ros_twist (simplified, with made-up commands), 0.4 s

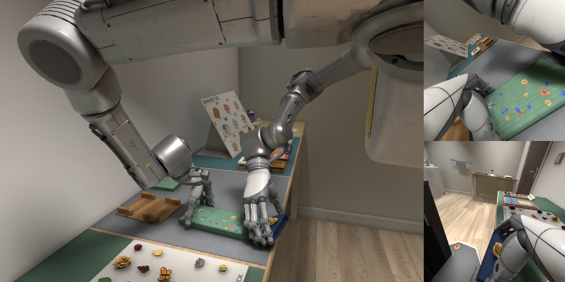R 313 -35 33, -44 0 -90, -1 100 1, 104, tips 9 -12 131, 25 112 134, 7 112 135, -11 112 132. L 529 -10 20, 0 5 -100, -16 99 5, 104, tips 9 11 132, 25 -111 135, 7 -110 136, -11 -111 132. Camera 97 541 426, 55 -79 -27, -83 -56 -4

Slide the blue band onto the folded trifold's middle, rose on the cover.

right_twist: {linear: {x: 0.019, y: 0.010, z: 0.004}, angular: {x: 0.02, y: 0.05, z: -0.06}}
right_gripper: {position: 0.093}
right_thumb: {thumb_x: 0.000, thumb_y: 0.014, thumb_z: 0.003}
right_index: {index_x: -0.003, index_y: -0.006, index_z: 0.001}
right_middle: {middle_x: -0.001, middle_y: -0.003, middle_z: 0.000}
right_ring: {ring_x: 0.000, ring_y: 0.000, ring_z: 0.000}
left_twist: {linear: {x: 0.000, y: 0.000, z: 0.000}, angular: {x: 0.00, y: 0.00, z: 0.00}}
left_gripper: {position: 0.090}
left_thumb: {thumb_x: 0.000, thumb_y: 0.000, thumb_z: 0.000}
left_index: {index_x: 0.000, index_y: 0.000, index_z: 0.000}
left_middle: {middle_x: 0.000, middle_y: 0.000, middle_z: 0.000}
left_ring: {ring_x: 0.000, ring_y: 0.000, ring_z: 0.000}
